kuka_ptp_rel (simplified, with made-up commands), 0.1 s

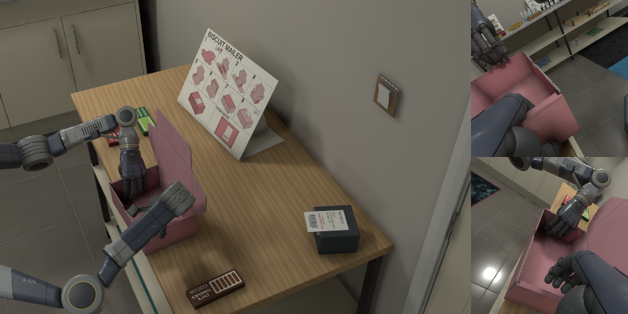R joints 27 82 -58 50 98 -96 -59, 581 -146 923, -9 1 -100, 9 100 0, 43, tips 15 20 124, 21 77 125, 4 79 125, -12 77 122, -28 96 107. L joints 14 68 -35 40 78 -105 -72, 560 109 839, -22 -9 -97, 8 99 -11, 2, tips 18 -39 123, 19 -58 125, 3 -56 124, -13 -54 120, -28 -54 109. Torso joints 458. Base. Camera 299 -1198 2092, 33 68 -65, 90 -44 0

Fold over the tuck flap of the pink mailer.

R: PTP_REL {A1 1.13, A2 1.28, A3 1.38, A4 -0.17, A5 0.67, A6 0.16, A7 5.63}
R: GRIP(43.6)
R: SET_little({little_x -0.3, little_y -1.7, little_z 0.8})
L: GRIP(0.0)
